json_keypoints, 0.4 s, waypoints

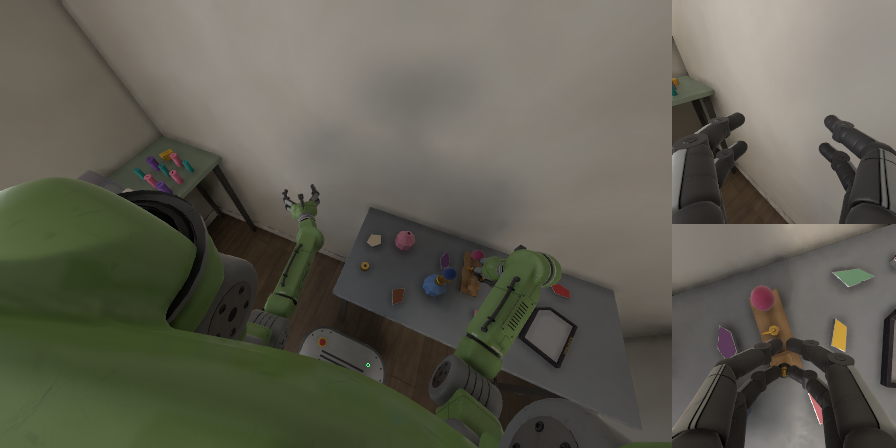R 519 -329 106, 33 -10 -94, -29 -96 0, 3, tips 18 -8 147, 18 10 147, -18 12 147, -18 -12 147. L 560 388 127, 76 60 -22, 62 -78 0, 89, tips 18 52 146, 18 -52 147, -18 -52 147, -18 51 147. Base. Camera 95 27 825, 48 21 -85, 40 -92 0
{"right": {"points": [479.2, -317.6, 218.3, 522.5, -318.5, 105.8, 516.1, -340.2, 105.8], "thumb": [18.4, -8.4, 146.6], "index": [18.4, 10.2, 146.7], "middle": [-18.4, 11.5, 147.1], "ring": [-18.4, -11.5, 147.1]}, "left": {"points": [468.3, 315.6, 153.4, 593.7, 345.5, 126.4, 526.3, 430.8, 126.8], "thumb": [18.4, 52.4, 146.5], "index": [18.4, -52.2, 147.0], "middle": [-18.4, -52.2, 147.0], "ring": [-18.4, 51.2, 147.0]}, "base": [0.0, 0.0, 0.000]}

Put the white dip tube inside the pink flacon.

{"right": {"points": [479.3, -317.3, 221.0, 522.2, -319.4, 108.5, 516.5, -338.6, 108.5], "thumb": [18.4, 0.0, 143.4], "index": [18.4, -1.8, 141.6], "middle": [-18.4, -1.5, 141.5], "ring": [-18.4, 1.5, 141.5]}, "left": {"points": [468.4, 315.5, 153.4, 593.8, 345.3, 126.4, 526.3, 430.8, 126.8], "thumb": [18.4, 52.5, 146.1], "index": [18.4, -52.9, 146.9], "middle": [-18.4, -52.9, 146.9], "ring": [-18.4, 51.5, 147.0]}, "base": [0.0, 0.1, 0.000]}
